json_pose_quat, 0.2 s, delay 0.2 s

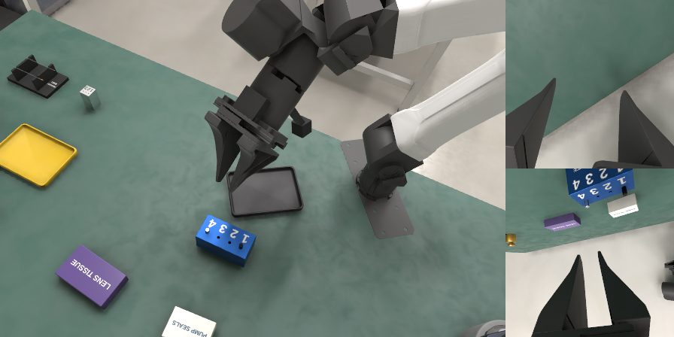R 330 -271 979, 63 49 -60, -63 78 -2, 20. L 387 218 967, -5 -4 -100, -1 100 -4, 75. Camera 382 -18 1409, -17 -52 -84, -98 19 8
{"right": {"position": [0.330, -0.271, 0.979], "rotation": [0.426, -0.303, 0.841, 0.141], "gripper": 0.020}, "left": {"position": [0.387, 0.218, 0.967], "rotation": [0.024, 0.005, -1.000, 0.018], "gripper": 0.075}}

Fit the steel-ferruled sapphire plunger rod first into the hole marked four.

{"right": {"position": [0.323, -0.275, 0.986], "rotation": [0.420, -0.299, 0.845, 0.145]}}
